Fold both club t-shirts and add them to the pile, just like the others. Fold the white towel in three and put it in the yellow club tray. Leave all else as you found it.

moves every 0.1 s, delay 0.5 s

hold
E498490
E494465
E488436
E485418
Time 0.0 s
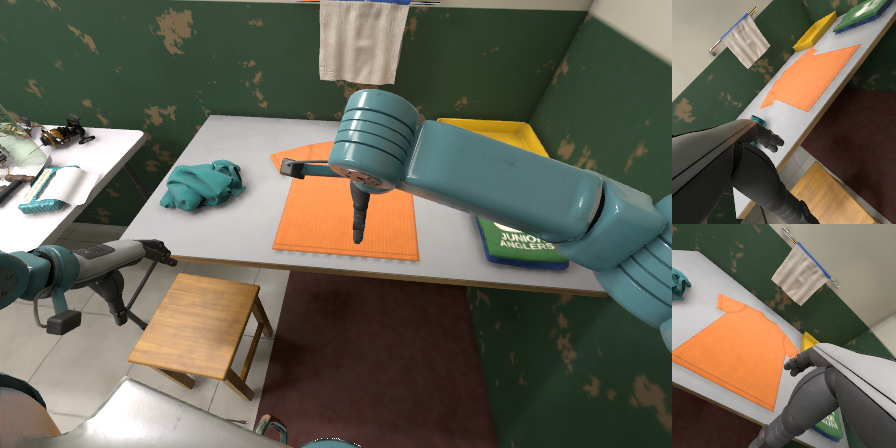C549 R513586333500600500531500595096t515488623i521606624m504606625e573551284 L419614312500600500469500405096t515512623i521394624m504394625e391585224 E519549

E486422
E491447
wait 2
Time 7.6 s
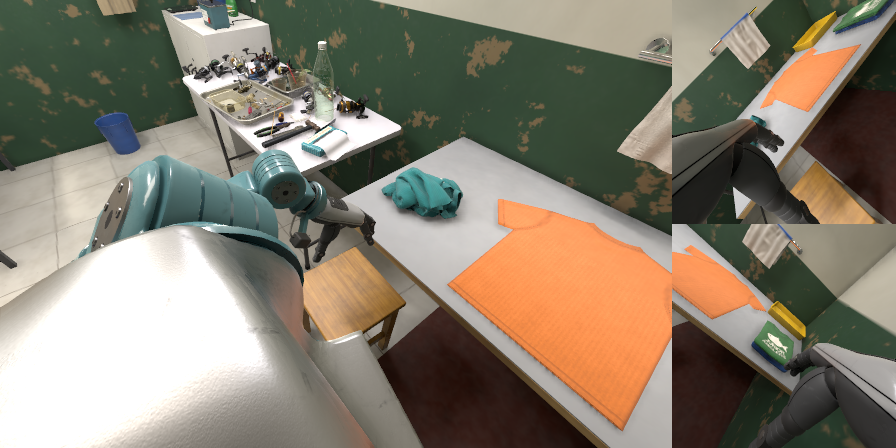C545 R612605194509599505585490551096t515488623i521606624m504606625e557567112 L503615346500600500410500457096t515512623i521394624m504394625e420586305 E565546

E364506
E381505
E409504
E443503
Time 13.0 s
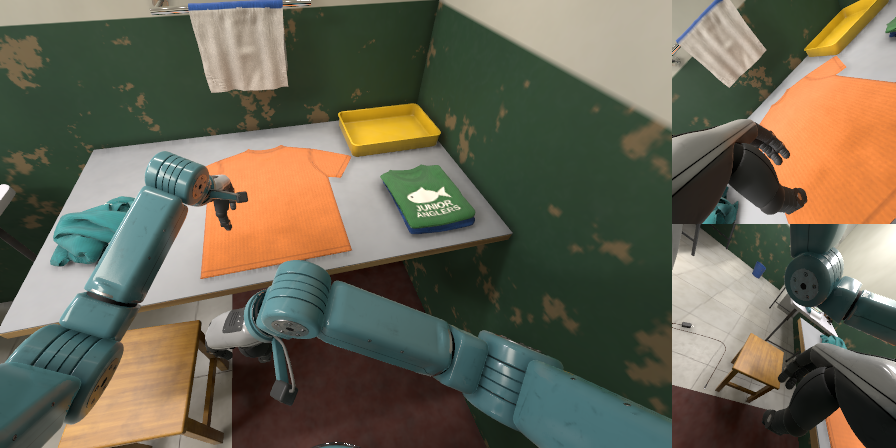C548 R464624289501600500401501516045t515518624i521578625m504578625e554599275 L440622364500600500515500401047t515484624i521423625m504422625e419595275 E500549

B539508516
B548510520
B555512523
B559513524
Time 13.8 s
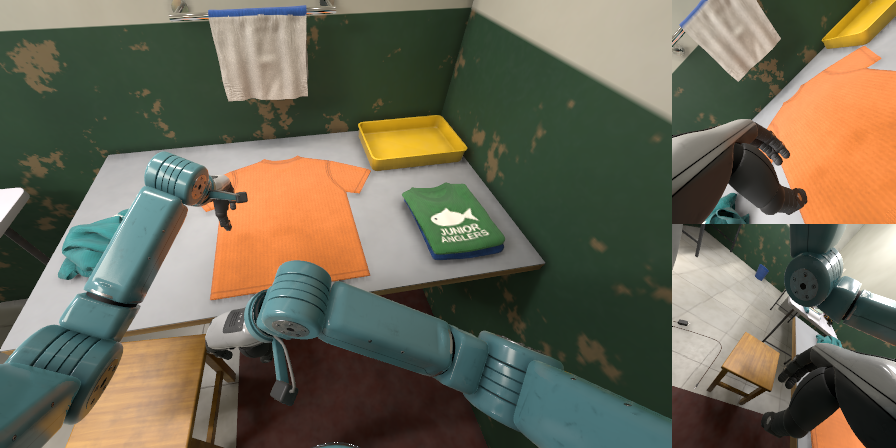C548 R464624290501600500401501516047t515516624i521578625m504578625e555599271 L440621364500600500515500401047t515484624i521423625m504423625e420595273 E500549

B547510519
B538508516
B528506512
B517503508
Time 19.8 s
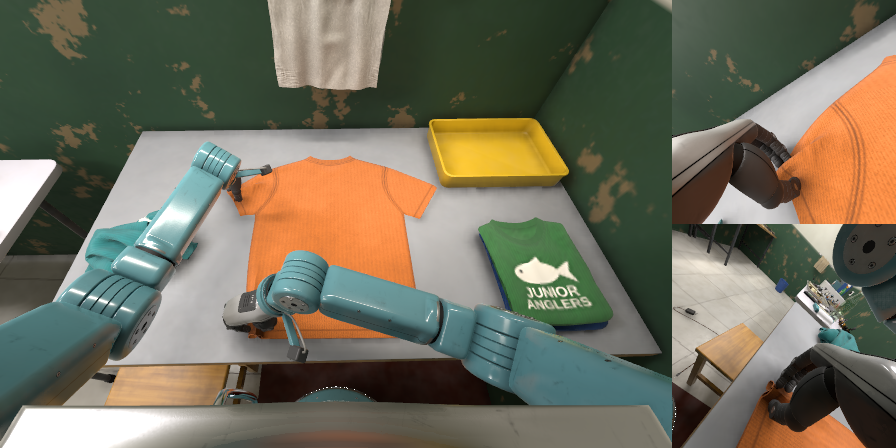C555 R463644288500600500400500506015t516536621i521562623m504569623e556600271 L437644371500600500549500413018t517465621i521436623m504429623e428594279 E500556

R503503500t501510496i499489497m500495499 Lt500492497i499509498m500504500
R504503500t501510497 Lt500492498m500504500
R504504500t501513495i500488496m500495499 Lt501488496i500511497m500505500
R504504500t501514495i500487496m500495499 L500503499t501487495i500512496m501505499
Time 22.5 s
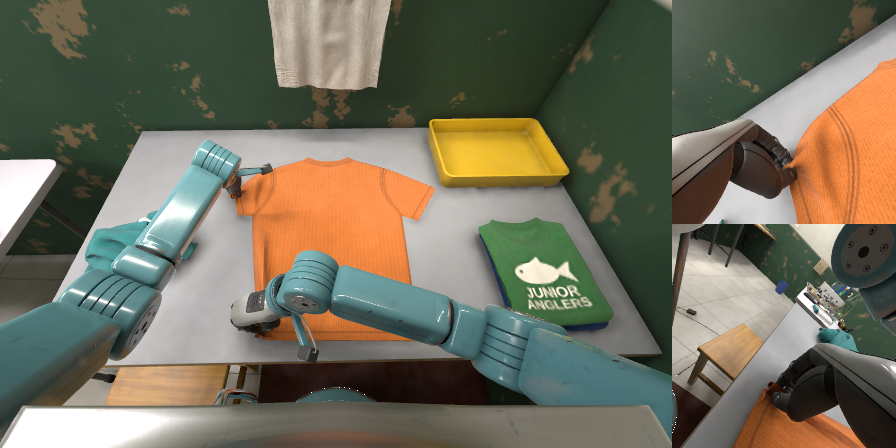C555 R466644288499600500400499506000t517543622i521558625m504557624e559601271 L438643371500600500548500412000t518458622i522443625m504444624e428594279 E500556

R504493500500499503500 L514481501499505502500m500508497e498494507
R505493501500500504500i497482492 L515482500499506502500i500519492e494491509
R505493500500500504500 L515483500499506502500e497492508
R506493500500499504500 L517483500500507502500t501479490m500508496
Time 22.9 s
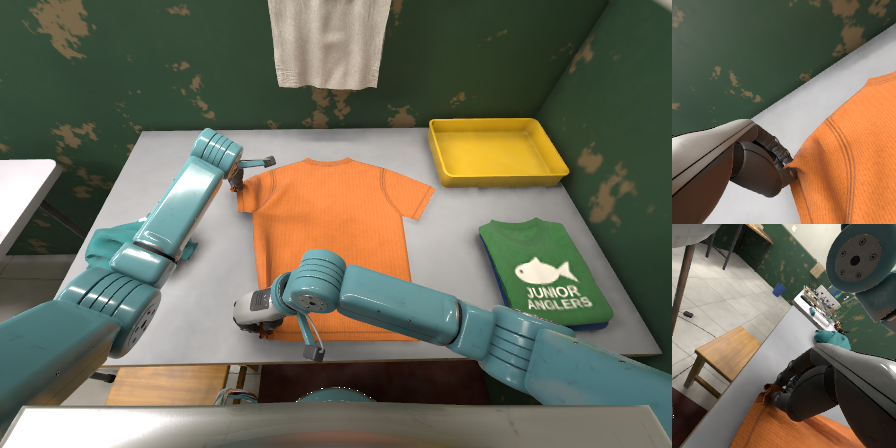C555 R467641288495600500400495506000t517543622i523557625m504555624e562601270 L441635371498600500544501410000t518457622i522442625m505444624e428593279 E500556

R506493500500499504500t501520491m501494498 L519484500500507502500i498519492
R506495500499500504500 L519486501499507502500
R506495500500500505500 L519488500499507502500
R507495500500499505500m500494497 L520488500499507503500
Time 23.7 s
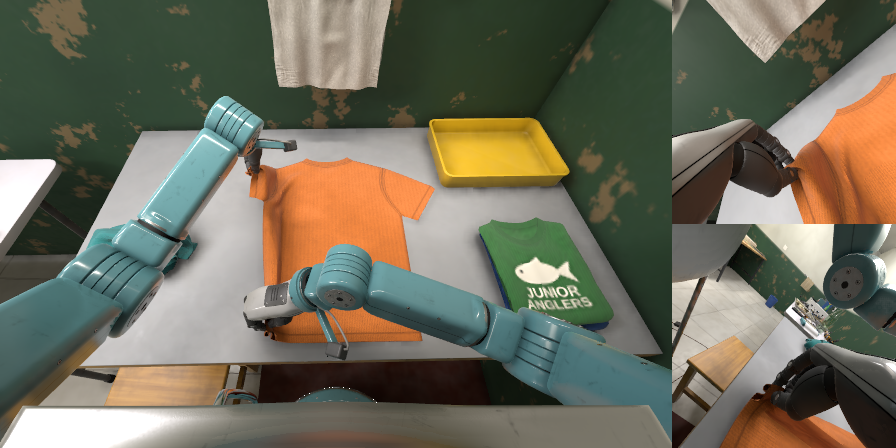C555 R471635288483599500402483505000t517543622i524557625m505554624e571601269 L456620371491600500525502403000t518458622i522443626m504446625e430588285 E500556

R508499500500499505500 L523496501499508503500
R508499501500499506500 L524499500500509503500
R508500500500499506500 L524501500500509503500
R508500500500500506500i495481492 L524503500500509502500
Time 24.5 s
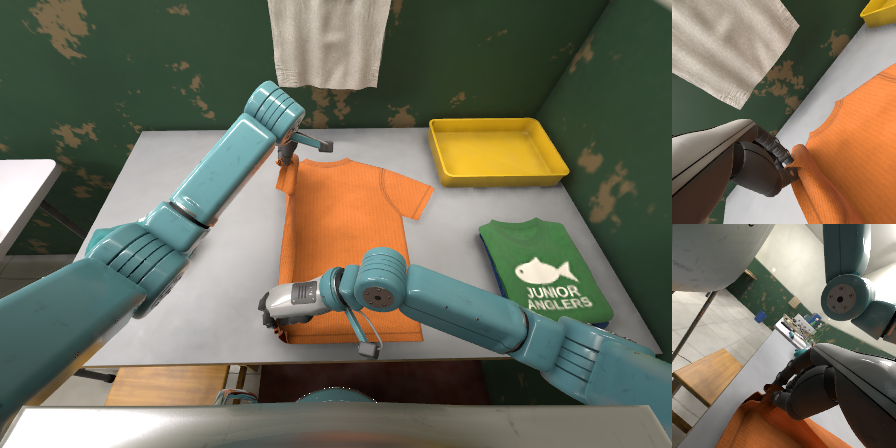C555 R477633289467595500405467503000t517544622i524557625m504554624e581600266 L474615372482598502501502400000t519458622i522443626m504446625e438584290 E500556

R507503500499500505500 L521511499500508502500e508493505
R506504500499499505500 L521513500500508502500e505490506
R506505500500499505500 L519515500500507502500e506491506
R506505500500500504500 L518516500499507502500e508492505
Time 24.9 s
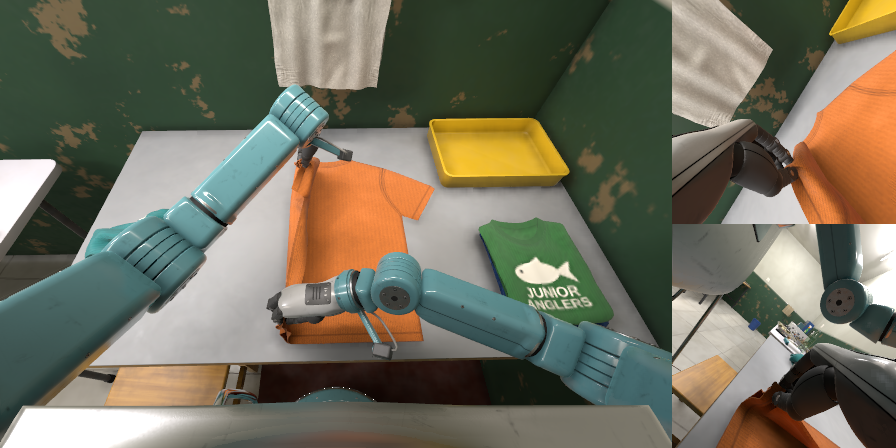C555 R479633289459591500409459502000t515544622i517558626m504553624e587599264 L484617372478598503487500401000t519457622i522443626m504446624e444583291 E500556

R506505500500500504500m501494497 L516516500500507502500e508492505
R505506500500500504500i503479491 L514517500500506502500e509493503
R504507500500500503500 L513518499500505501500e510494503
R503506500500500503500 L512519499499504501500e510494502
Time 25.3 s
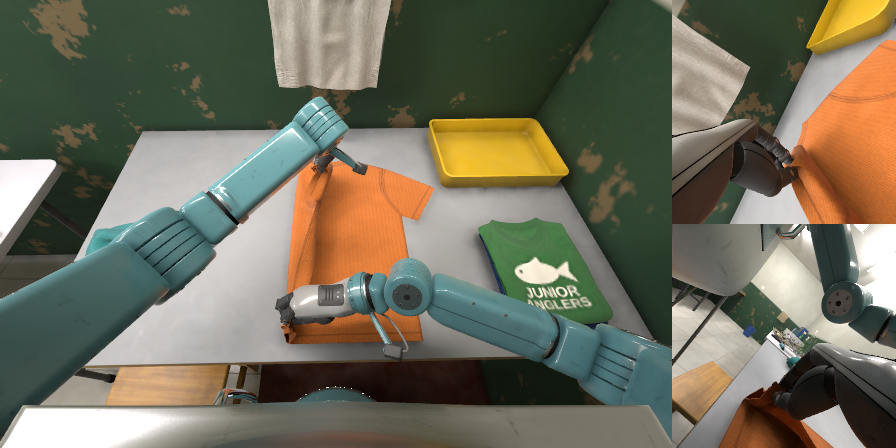C555 R482634289452588499412452502000t516544622i517559626m504553624e591598263 L493622372475597506476500403000t519457622i522443626m504446624e448580293 E500556

R503505500t500520490i494481492 L509517500500503501500e510494502
R502504500500500502500 L507514500500503501500e509496501
R502504500 L505511500e507496500
R501503500500499501500i496481492 L503508500500502500500e505497500
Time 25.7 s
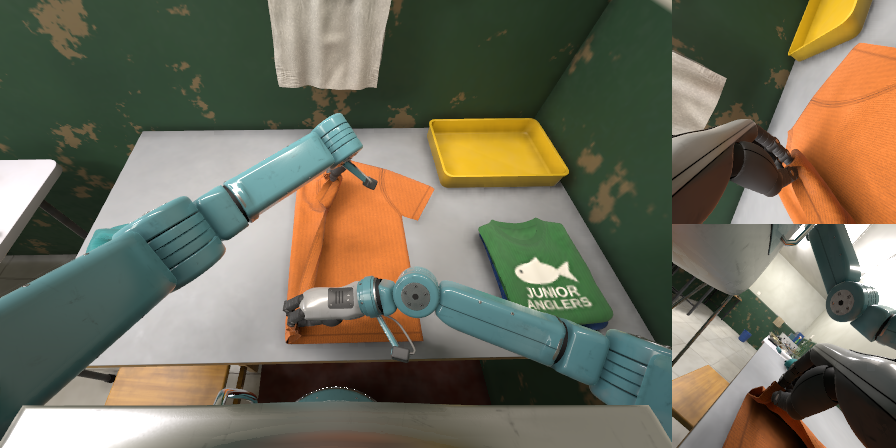C555 R484636289447585499415447501000t518544622i523558626m504553624e593598261 L500629372472596508467498406000t519457622i522443626m504446624e452576295 E500556

L502505500e503498500
R500501500 Le501499501
Ri502478491
hold
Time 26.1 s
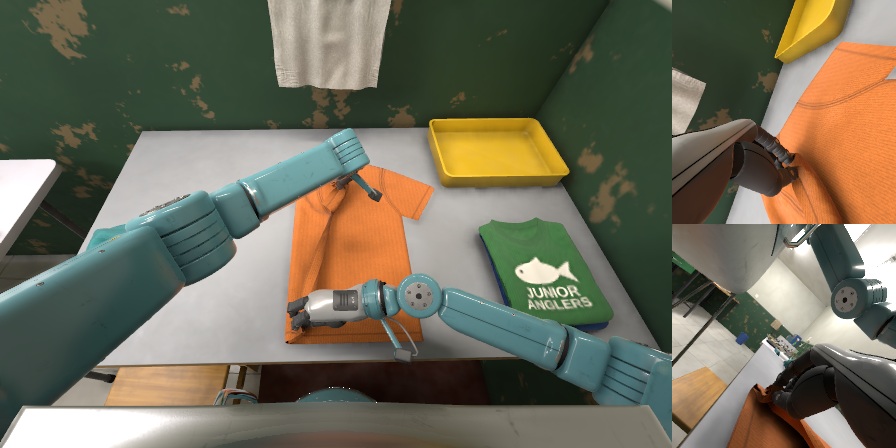C555 R485638289445583499417445502000t516544622i523557626m504553623e594598259 L503636372470595509463497407000t519457622i522443626m504446624e456574295 E500556

hold
hold
hold
Rt502517492i502481492m501497498 Lt499482492i498516493m501505497
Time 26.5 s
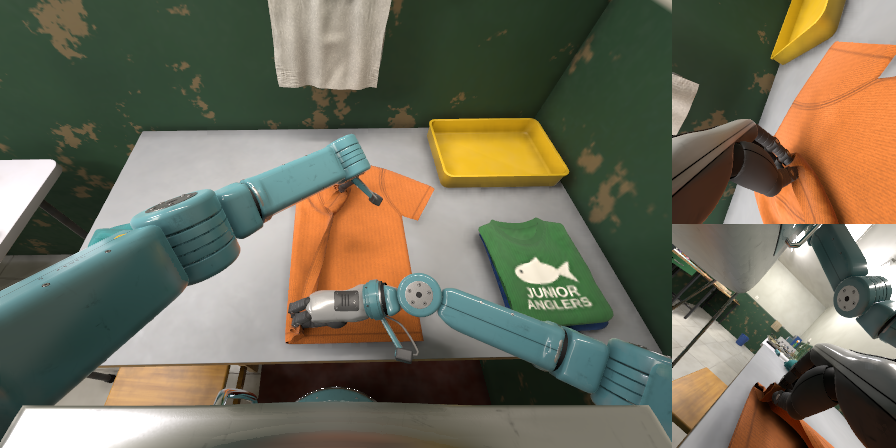C555 R485639289444583499417444501000t516544622i517559626m504552623e593599259 L504638372471595509461497408000t519457622i522443626m504446624e458573295 E500556

Rt500501498i503493496m500506500 Lt497498498i499504497m500495499
Rt499483502i503508499m500513501 Lt496515502i499490500m500485501
Rt498477502i502513499m500518502 Lt496522502i499485500m500484501
Rt498476502i501516500m500516502 Lt497523502i500483500m500486501
Rt499487501i501509500m500509501 Lt499512501i500491500
Rt500496500i500503500 Lt500504500i500497500m500497500
hold
Li500501500
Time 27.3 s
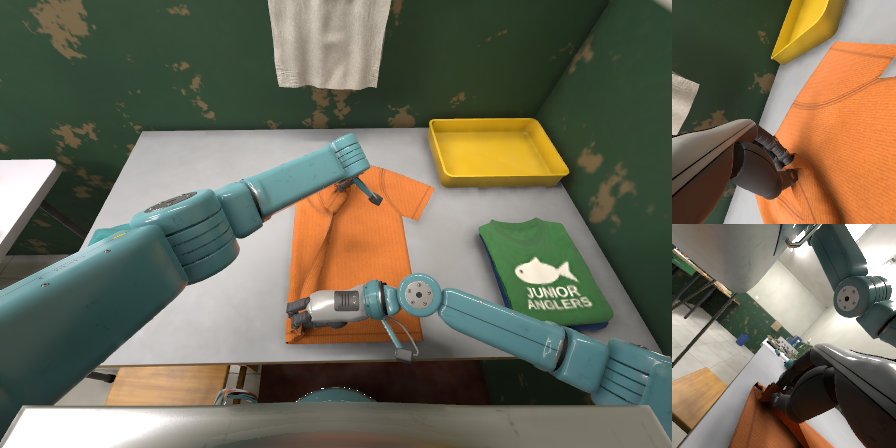C555 R486639289444583498417444501009t516537623i520561625m504561624e594599259 L504638372471595509461497408010t516463623i521439625m504437625e458573296 E500556

R501499500 Le499495504
L501499500
R502500500
R502500500 L502499500
R502499500 Le501495503
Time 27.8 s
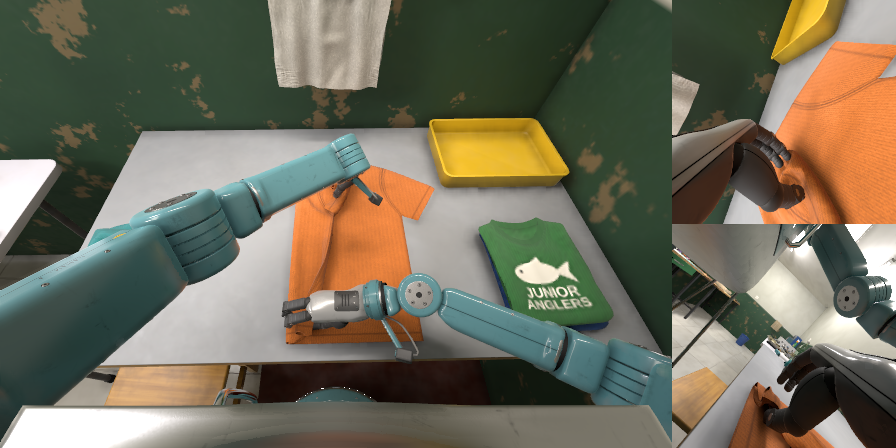C555 R486639289444583498417444501037t515521624i521573625m504573625e594599259 L504638372471595509461497408037t515479624i521427625m504427625e458573296 E500556

R502499500 L501498500
R503499500 L501498500
R503499500 L502498500e501495502
R503499500 L502498500e501494503
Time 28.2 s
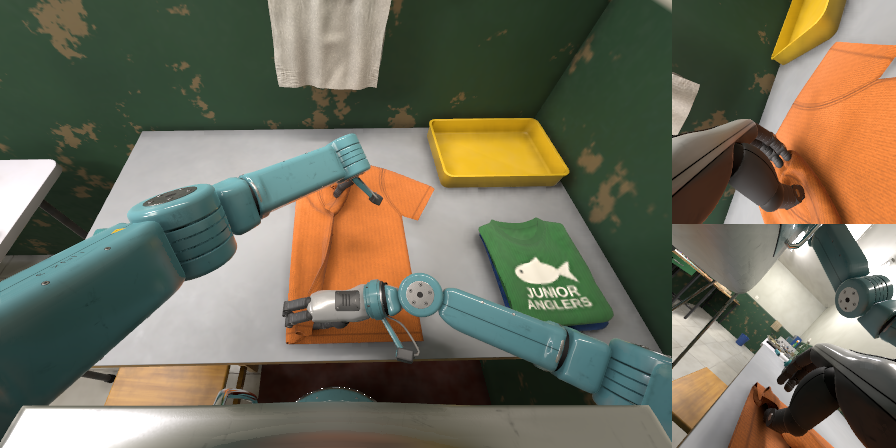C555 R486639289444583499417444501037t515521624i521573625m504573625e594599259 L504637372471595509461497408037t515479624i521427625m504427625e457572296 E500556

R505499500 L502497500e501495502
R507498500 L503496499e501497502
R511497499 L506493499
R516495499500501501500 L510489498
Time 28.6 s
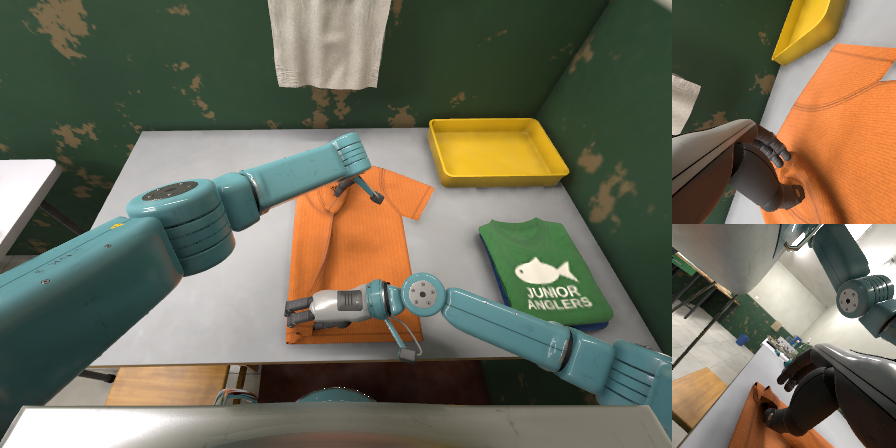C555 R487638289444583499417444501037t515521624i521573625m504573625e595598258 L505637372471595509461497408037t515479624i521427625m504427625e457570297 E500556

R521492499 L510486498
R523491500500502499500 L507485498
R523491501499503497500 L504486499499501499500
R522490502497506496500e522482500 L501486499498501497500
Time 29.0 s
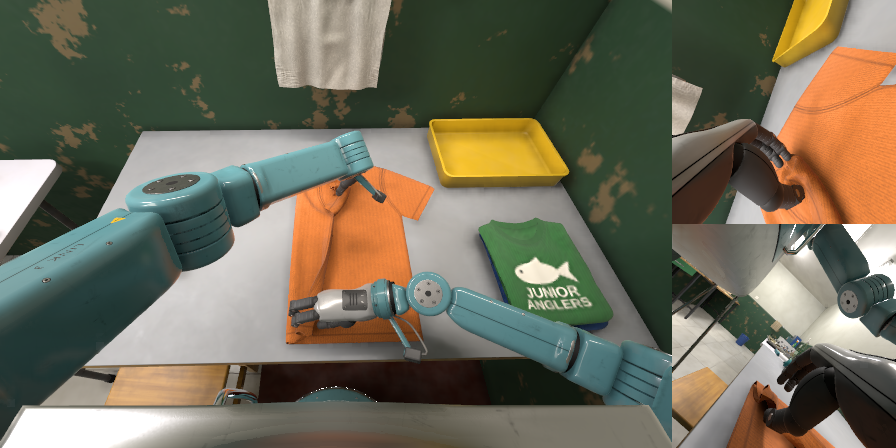C555 R489638289444583499417444501037t515521624i521573625m504573625e597597258 L506636372471595509461497408037t515479624i521427625m504427625e458568298 E500556

R521489503496508495500 L499486498498501496500
R521489503496508494500 L498486497498502496500
R521488503496508494500 L498486496497502496500e483491507
R521488504496509494500 L498487495497501496500e484489507
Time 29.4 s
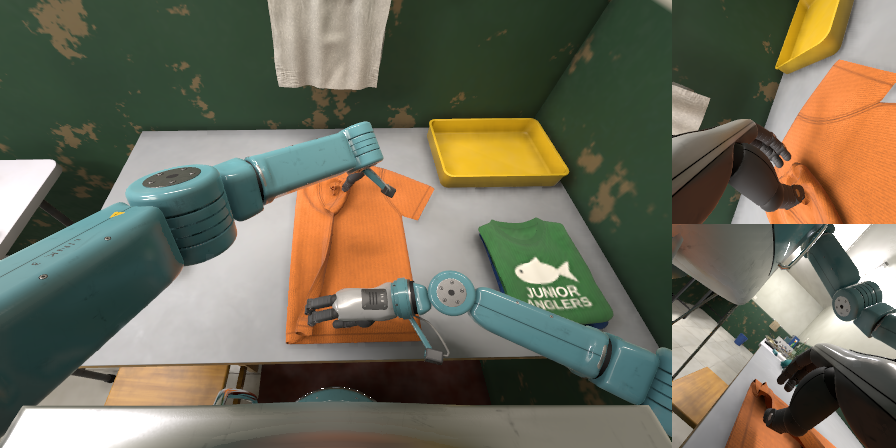C555 R497635289444583500417444502037t515521624i521573625m504573625e604594255 L509630371471595509461497408037t515479624i521427625m504427625e459566299 E500556

R521488505496509494500 L497487494497501496500
R520487505496508494500 L497487492497502496500
R520487506496508494500 L497487491498502496500
R520487506496508494500 L497488491498502496500
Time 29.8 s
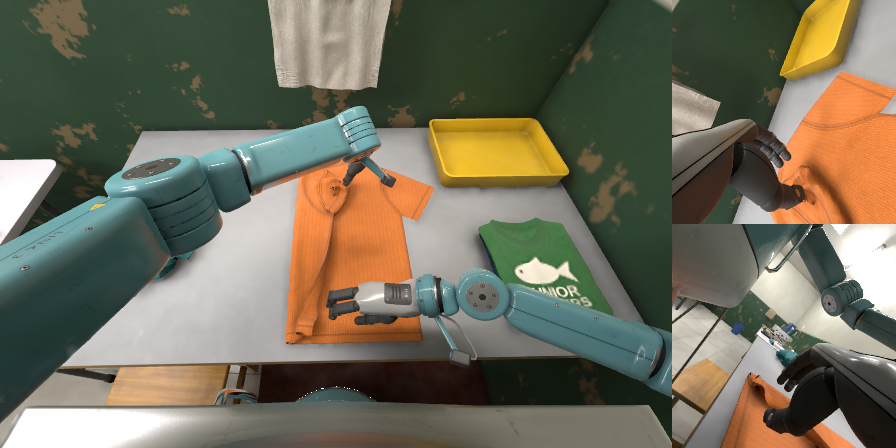C555 R507630290451587501414451513037t515521624i521573625m504573625e613586255 L509624370476597508459497409037t515479624i521427625m504427625e453564301 E500556

R519486506496508494500 L497489491497501496500
R518486507496508494500 L497490490497501496500
R515488507496507495500 L497492491498501497500
R511492505498505497500 L498495493498501498500
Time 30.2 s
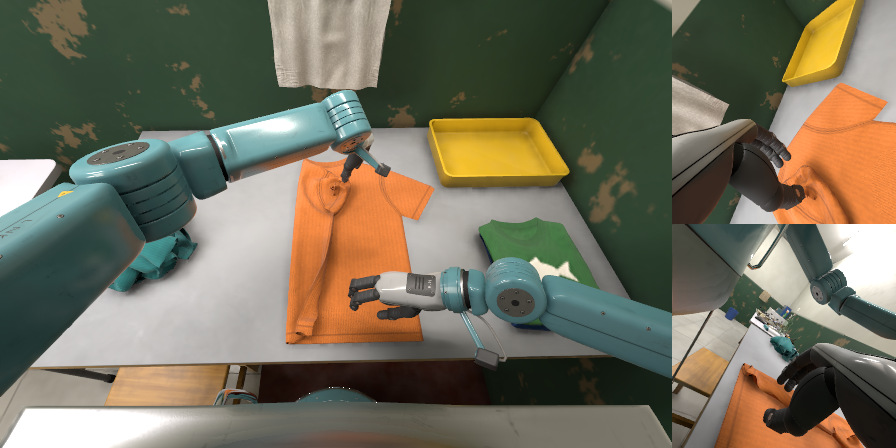C555 R516625292459591502413460527037t515521624i521573625m504573625e620579252 L509618367482598504457496410037t515479624i521427625m504427625e446561303 E500556

R506496503499503498500 L499497497
hold
R500499500 L500499500
hold
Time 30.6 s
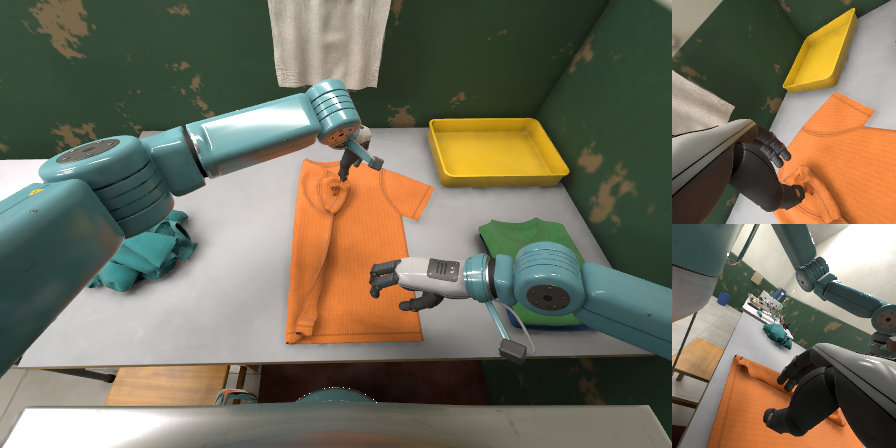C555 R525619294467594501413470540037t515521624i521573625m504573625e624574250 L508613363488599501454496411037t515479624i521427625m504427625e439561303 E500556

R500500500
L499501500
L497502501500500499500
L494503502500499499500
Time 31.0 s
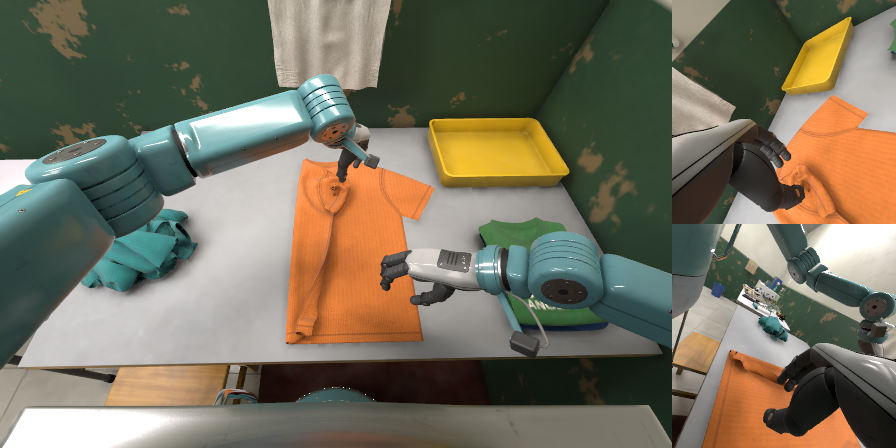C555 R528617296471596500415474545037t515521624i521573625m504573625e625571250 L507612361490599500454495412037t515479624i521427625m504427625e437561303 E500556

L490504504501498499500
L486507505501497499500
L482510506501496498500
L479512507501495498500
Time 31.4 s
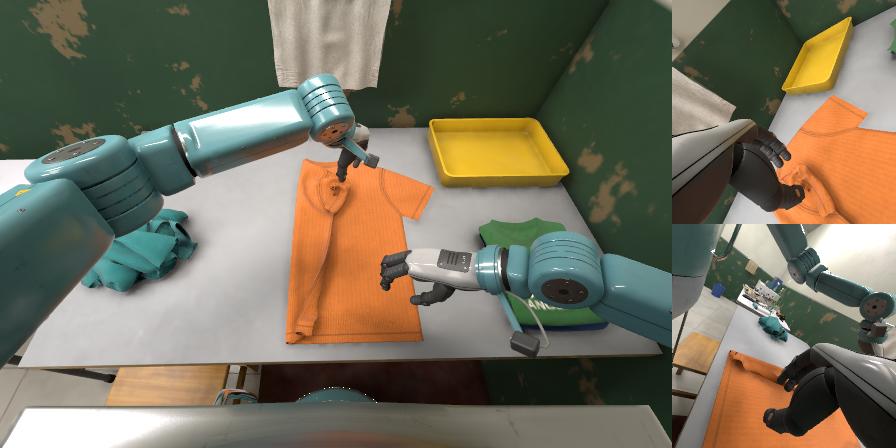C555 R528617296471596500415474545037t515521624i521573625m504573625e625571250 L507612361490599500454495412037t515479624i521427625m504427625e437561303 E500556

L479514508501494498500
L481516508502494497500
L483517507502494497500e489507495
L485517506502494497500
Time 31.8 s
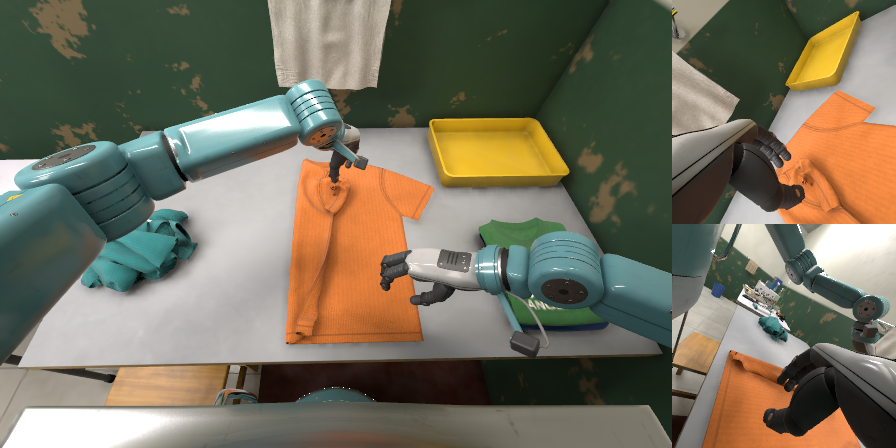C555 R528617296471596500415474545037t515521624i521573625m504573625e625571250 L502614363492600500457497410037t515479624i521427625m504427625e434562302 E500556

L488518505502494498500
L491520504501494498500
L494519503501494497500
L497521502501495498500
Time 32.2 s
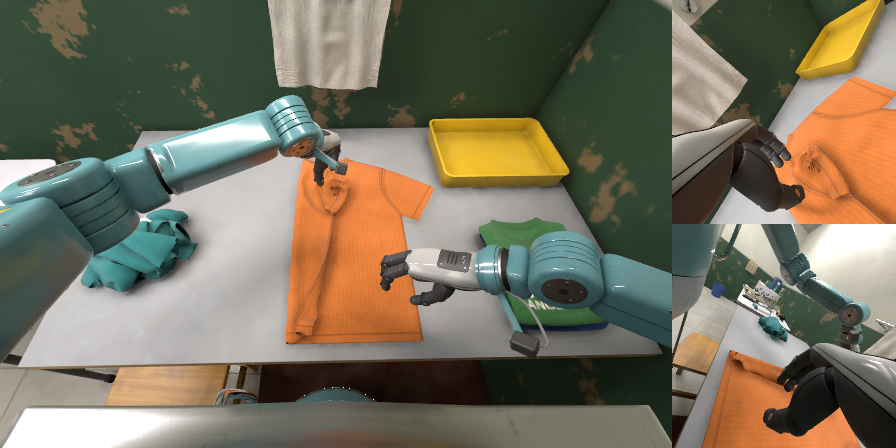C555 R528617296471596500415474545037t515521624i521573625m504573625e625571250 L494621366496600502464500407037t515479624i521427625m504427625e428566300 E500556

L500524502501495499500
L501524502501496500500
L502519501501497500500
L507512500
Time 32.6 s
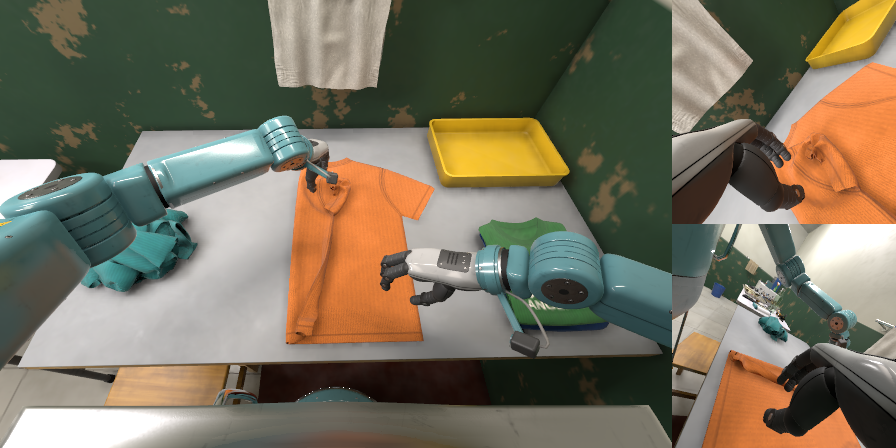C555 R528617296471596500415474545037t515521624i521573625m504573625e625571250 L489630368499600504474504403037t515479624i521427625m504427625e426571297 E500556

L514506499500501500500
L522502499500502500500
L527501498500502500500e522497503
L528501497500503500500
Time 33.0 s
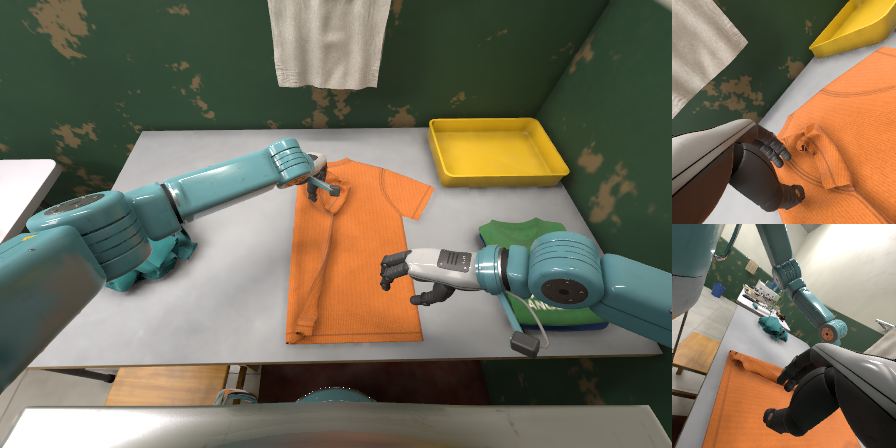C555 R528617296471596500415474545037t515521624i521573625m504573625e625571250 L489638369500600505479505402037t515479624i521427625m504427625e429574296 E500556

L527500497
L527500497500502500500
L528500497
L529500497500502500500e527492501
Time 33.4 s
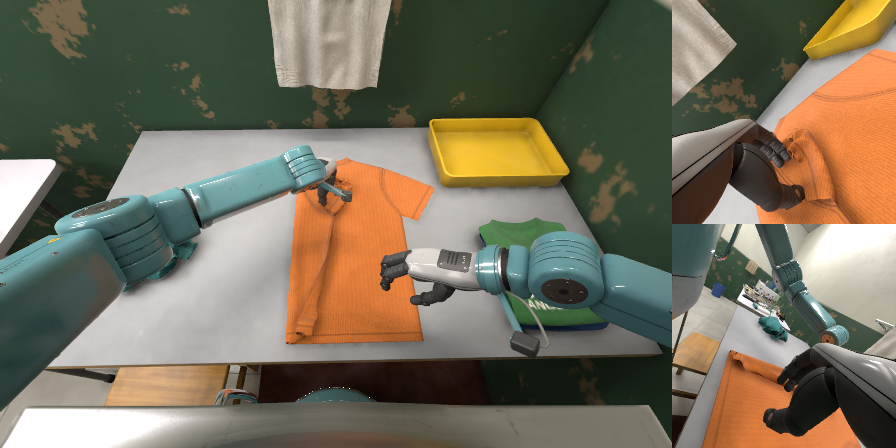C555 R528617296471596500415474545037t515521624i521573625m504573625e625571250 L496641369500600505479505402037t515479624i521427625m504427625e435576296 E500556

L528500496e527490501
L525499497501502500500e525493498
L521500497e522496496
L515499498500502500500e515498497
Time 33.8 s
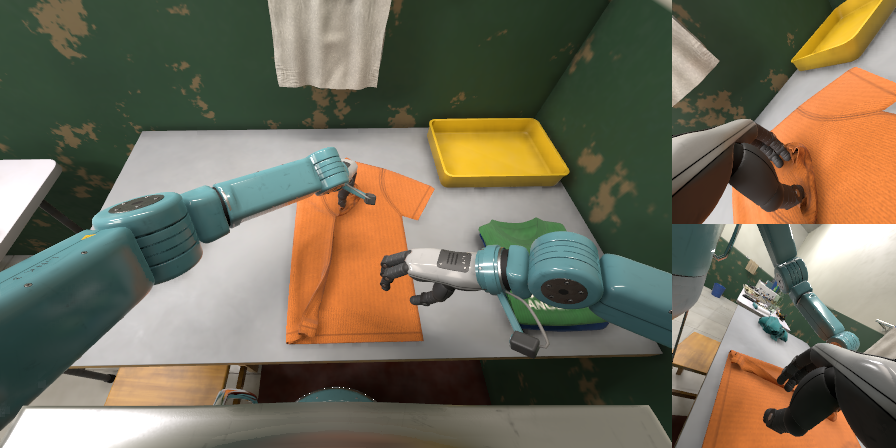C555 R528617296471596500415474545037t515521624i521573625m504573625e625571250 L508641368500600505475504403037t515479624i521427625m504427625e446575296 E500556

L509498498500502500500e506499499
L504493496500502500500
L502486493500502500500
L500481491500502500500
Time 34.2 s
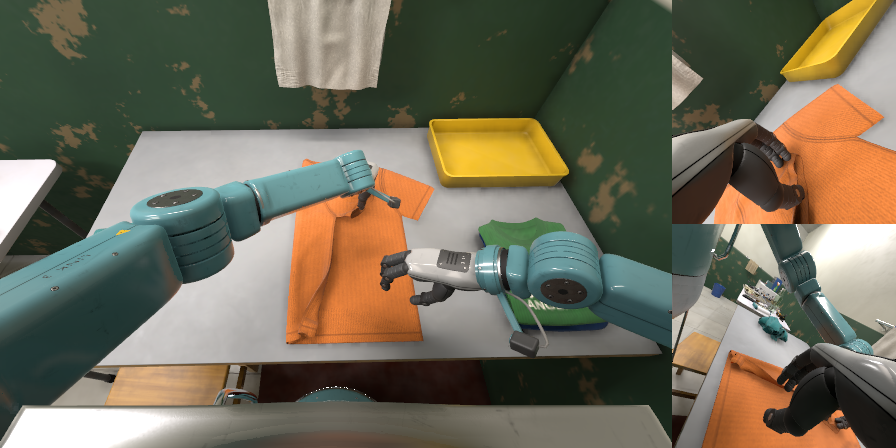C555 R528617296471596500415474545037t515521624i521573625m504573625e625571250 L519641366500600505473505404037t515479624i521427625m504427625e457572296 E500556

L500479489500502500500
L499480489
L498482490500501500500
L498486493
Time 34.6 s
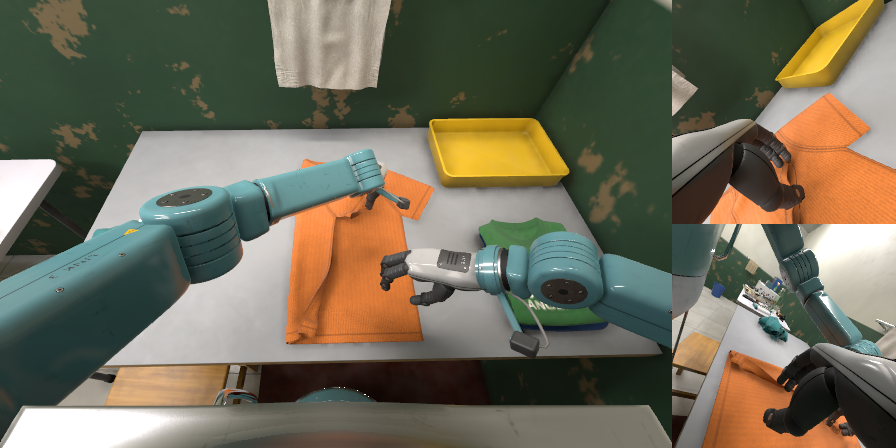C555 R528617296471596500415474545037t515521624i521573625m504573625e625571250 L523639365501600505470505405037t515479624i521427625m504427625e460571296 E500556

L499491496
L500496498499501501500
hold
hold
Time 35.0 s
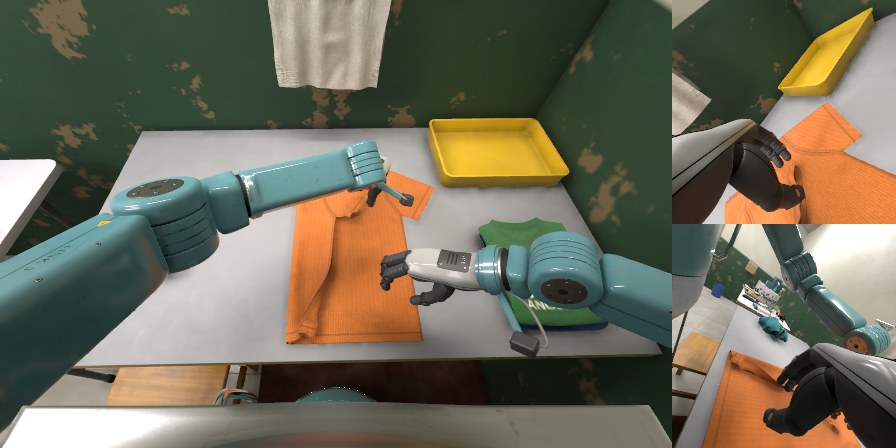C555 R528617296470596500415474545037t515521624i521573625m504573625e625571250 L523630360501600505468505405037t515479624i521427625m504427625e452570298 E500556

hold
hold
R501500501 L499499498
R502500501 L498499497
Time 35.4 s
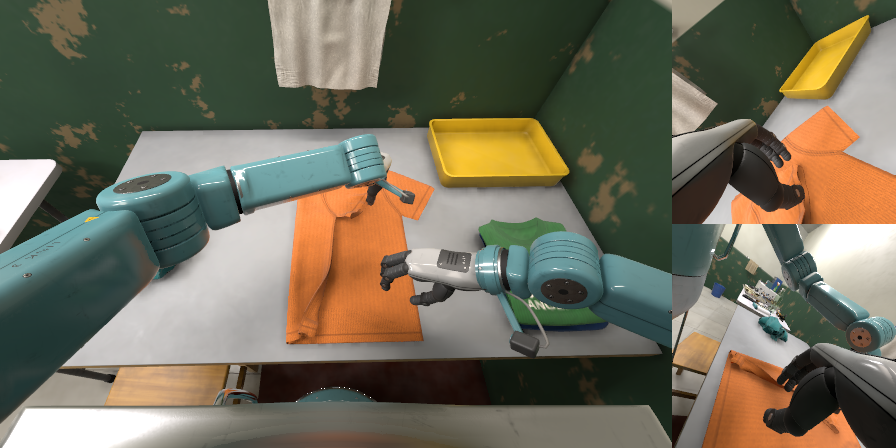C555 R528617296471596500415474545037t515521624i521573625m504573625e625571250 L522627359500600505467505406037t515479624i521427625m504427625e449569299 E500556

R505499502499502499500 L495498495
R507498503499503499500 L492498493
R509498505499504498500 L489497489499501500500e482499502
R511498506499505498500 L487496487e479499501
R513498507499506498500 L484495484499501500500e476500500
R515498508499507497500t500499500m500501500 L482495481499502500500e473501499
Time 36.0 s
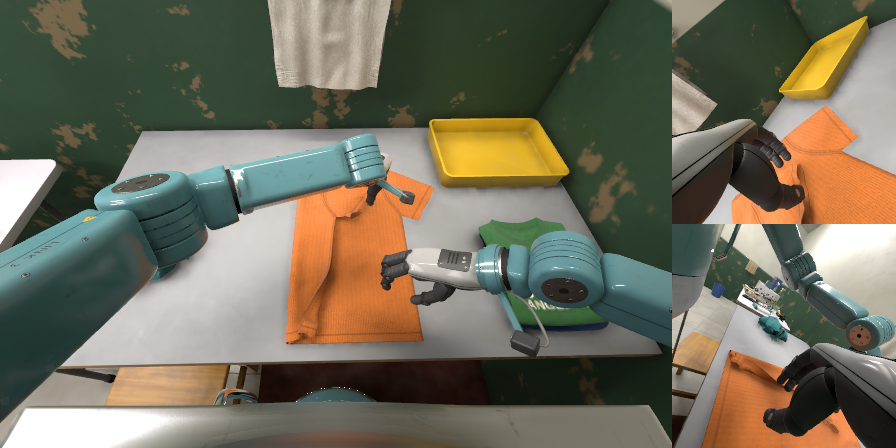C555 R529617296471596500415474545037t515521624i521573625m504573625e626571250 L522627358500600505466505406037t515479624i521427625m504427625e449569299 E500556

R517498511499508496500 L480496479499502500500e471501497
R517498512498509496500i500501500 L479496477499502500500
R518498513498509496500 L479497476499502500500
R517498513498509496500m500501500 L478498475498502500500
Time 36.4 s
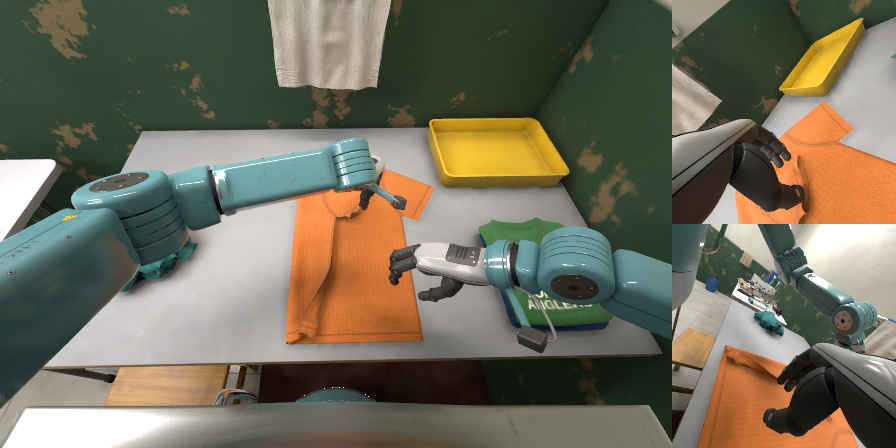C555 R533616298473596500417476550037t515521624i521573625m504573625e627569249 L518625353500600504466504406037t515479624i521427625m504427625e442569300 E500556

R516498514498510496500 L479498475
R515499515498510496500t500499500i500501500 L479498475498502500500
R514500515498509496500 L480499475
R512499515498509496500m500501500 L480500475499502501500e477498492
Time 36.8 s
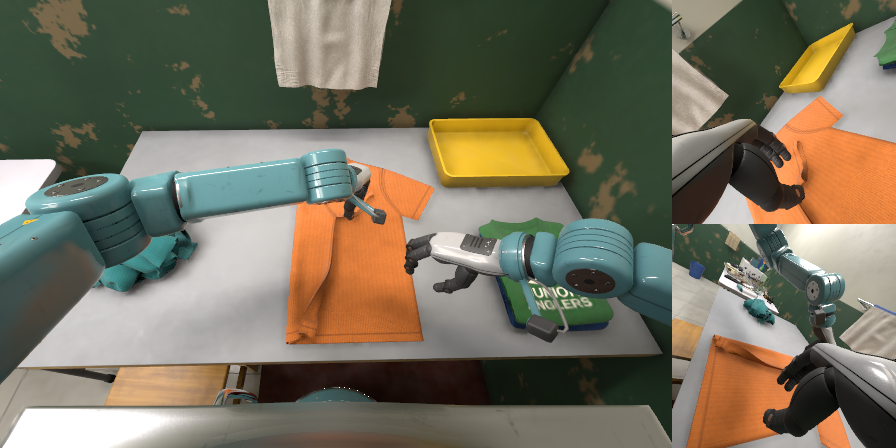C555 R541615303478598501423482562038t515520624i521573625m504574625e629564248 L508623343501600504463504407037t515479624i521427625m504427625e426570298 E500556

R511499516499509496500 L481500475499502501500e478497492
R510500517499509496500 L481500475498502500500
R509500517499510497500 L481501473499502500500
R508500518499511497500 L481503471
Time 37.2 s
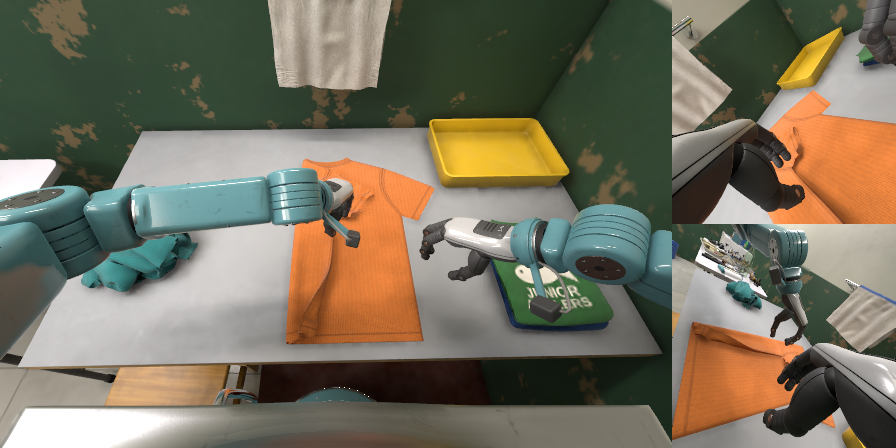C555 R547615308483599501431488571039t515520624i521574625m504574625e630563248 L500622333501600502461502408037t515479624i521427625m504427625e418571295 E500556

R508501518499511497500 L480504469499501501500
R508502519500511497500 L479506467499502501500
R507502520500511497500 L479508467e478501480
R506503520499511497500 L480511467500501500500e479501480
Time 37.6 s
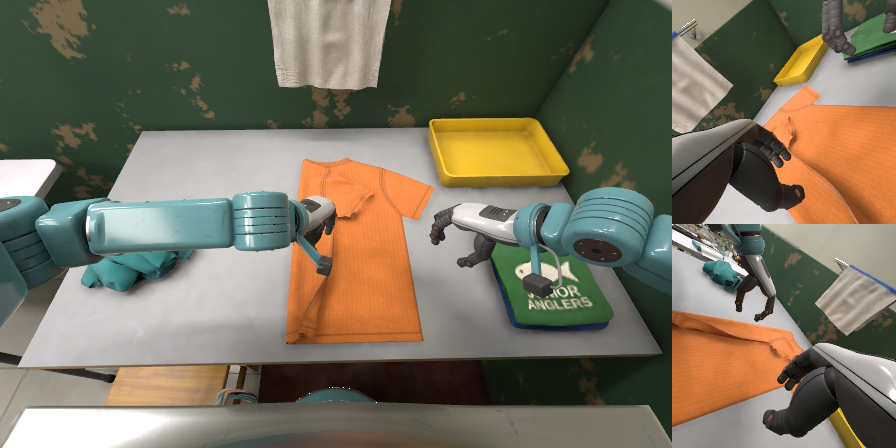C555 R552614315489599500440493580041t515519624i521575625m504575625e628565250 L492622322501600501458501409037t515479624i521427625m504427625e408571290 E500556

R506503520499511497500 L483512470499501500500
R506503520500511497500 L486513475499502500500
R506503520500511497500 L490515481
R504503518500511497500 L493516486500501500500
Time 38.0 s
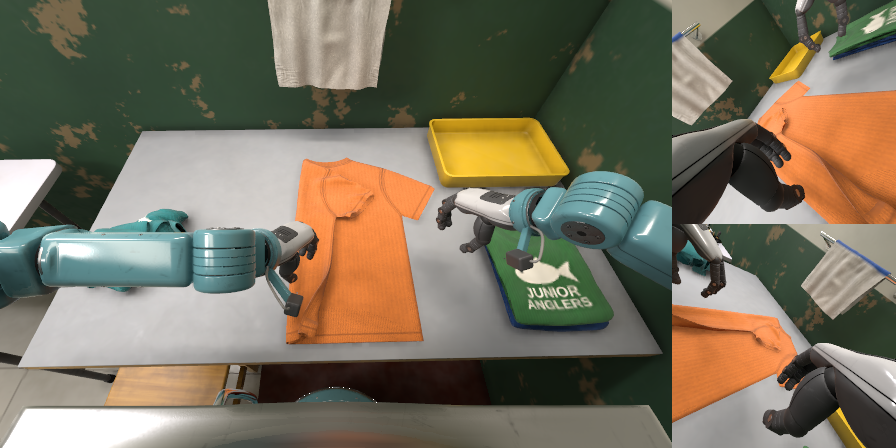C555 R556615324493600500456497590041t515519624i521575625m504575625e624570255 L482624307500600500456501410037t515479624i521427625m504427625e396572280 E500556

R502502511500507498500 L497510493
R501501504
hold
L500500500
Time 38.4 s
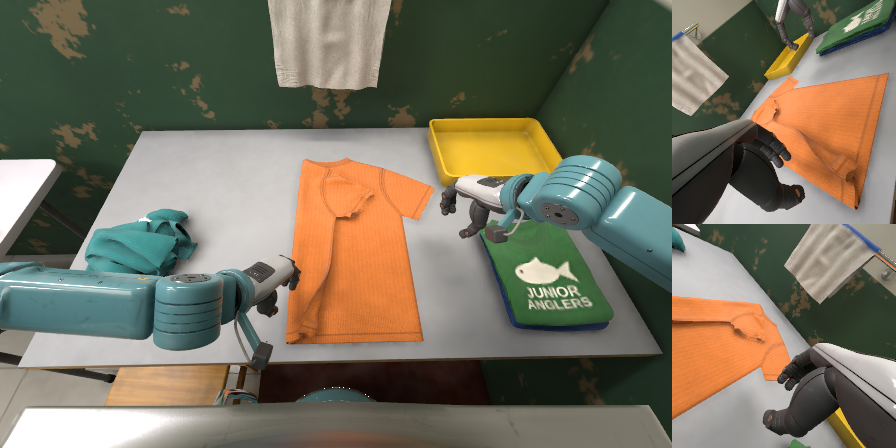C555 R559616333497600500471499596041t515519624i521575625m504575625e620575260 L475629295500600500454500411037t515479624i521427625m504427625e389574272 E500556

R499500501500501500500 L500502500
R500502508500505500500 L501514499
R500504515501509500500 L505525498500501501500
R499505518501510499500 L512521498500502501500
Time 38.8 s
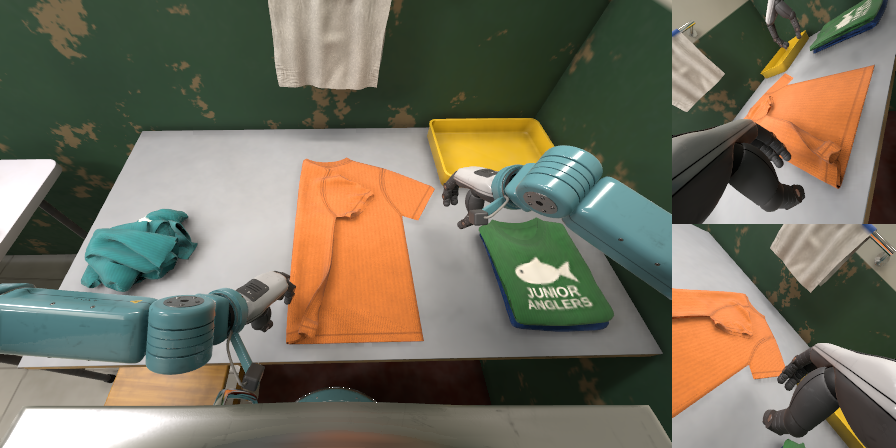C555 R560617337500600500480500598041t515519624i521575625m504575625e617576262 L474633293501600500453500411037t515479624i521427625m504427625e389575270 E500556

R498506517500509499500 L521509499500502500500e519511510
R498508516500509500500 L530503500500503500500e526512515
R497509516500509500500 L536501501500503500500e532515517
R497508516500509500500 L538501500500504500500e534514515
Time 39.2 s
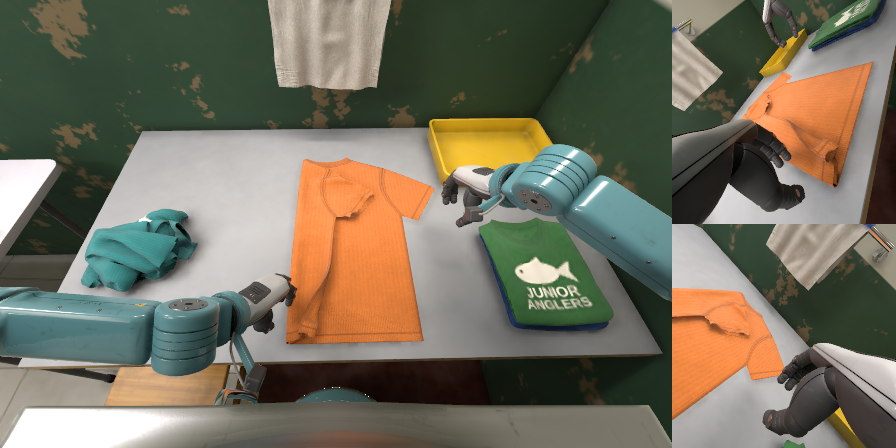C555 R560618339500600500484500599041t515519624i521575625m504575625e616577263 L474637292500600500453500412037t515479624i521427625m504427625e389576270 E500556

R497508516501510500500 L537500500500505500500e532511514
R498508517501510500500 L535500500500506500500e531508512
R499508517500509500500 L533500499500507500500e528507511
R499507515500508500500 L530499499500509499500e523503510
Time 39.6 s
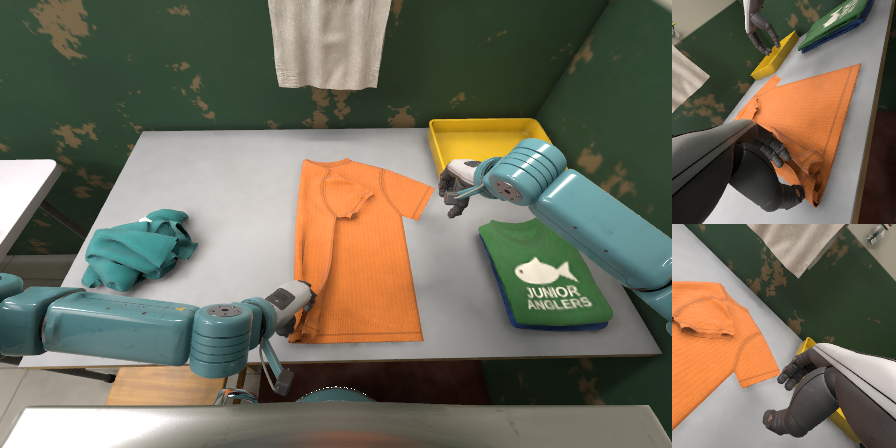C555 R559621347500600500498500600041t515519624i521575625m504575625e610581268 L484641292500600500450500413037t515479624i521427625m504427625e397581273 E500556

R498508512500507500500 L525499498500511499500e518499510
R499506511501506499500 L521496498500513500500e513494511
R499505509501506500500 L518494498500514500500e511491512
R499505508500506500500 L516492497500515499500
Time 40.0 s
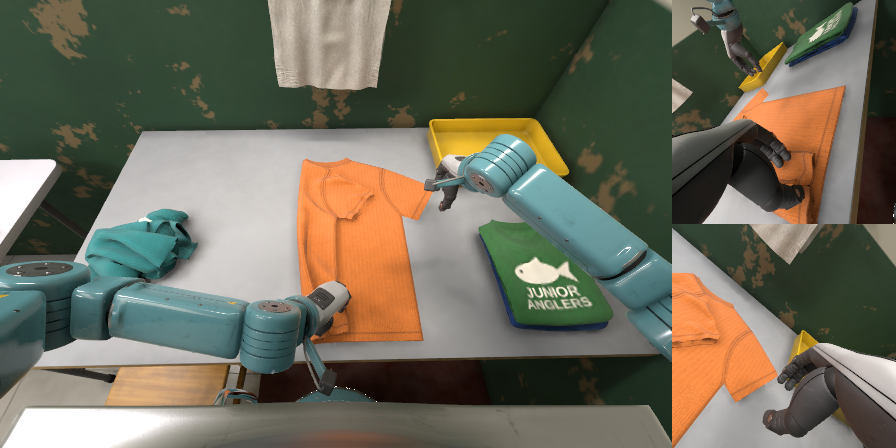C555 R558624354500600500513500599041t515519624i521575625m504575625e603584273 L500641292499600500443499418037t515479624i521427625m504427625e412587280 E500556

R499505508500506500500 L515491498500515499500
R499505508500505500500 L515491499500515500500
R500506507501505500500 L515491498500515500500
R500506507501505500500 L516492497499515500500
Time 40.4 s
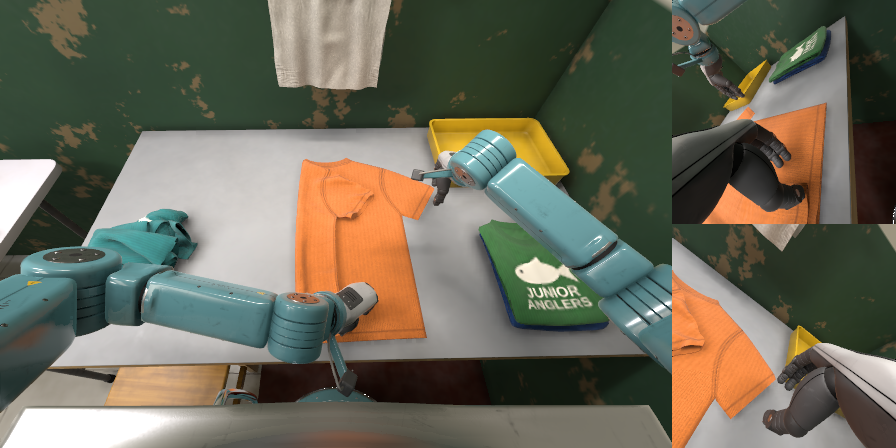C555 R558627359500600500523500597041t515519624i521575625m504575625e597586277 L511640291499600500430500429037t515479624i521427625m504427625e420586284 E500556

R499507507500506500500 L516495498499515500500
R500508509500506500500 L518498499500515500500
R500509508500505500500 L520502499500515500500e518488511
R500510507500504500500 L520504498500514499500e519489510
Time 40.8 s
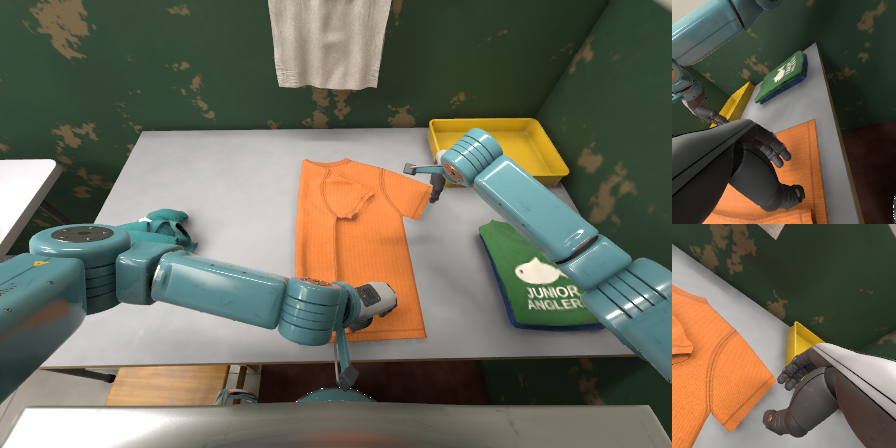C555 R557629363500600500531500595041t515519624i521575625m504575625e593586279 L517637291500600500416500446037t515479624i521427625m504427625e424582289 E500556

R500510507500504500500 L519506498500512499500
R500510506500504499500 L517507499500511500500
R500508505501503499500 L514507499500509500500
R500507504501502500500 L512505499500507500500
